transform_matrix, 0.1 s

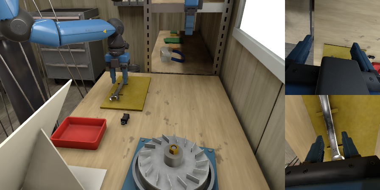R 332 40 57, 0 0 -100, 100 -1 0, 42. L 616 165 254, 0 0 -100, 0 -100 0, 94. Base. Camera 562 -695 424, -15 85 -50, 99 16 -2
right matrix: 0.006 1.000 0.005 0.332 1.000 -0.006 0.000 0.040 0.000 0.005 -1.000 0.057; gripper: 0.042
left matrix: 1.000 0.000 0.000 0.616 0.000 -1.000 0.000 0.165 0.000 0.000 -1.000 0.254; gripper: 0.094
base: 0.000 0.000 0.000

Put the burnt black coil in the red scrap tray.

right matrix: 0.015 1.000 -0.003 0.341 1.000 -0.015 0.001 0.013 0.001 -0.003 -1.000 0.074; gripper: 0.032
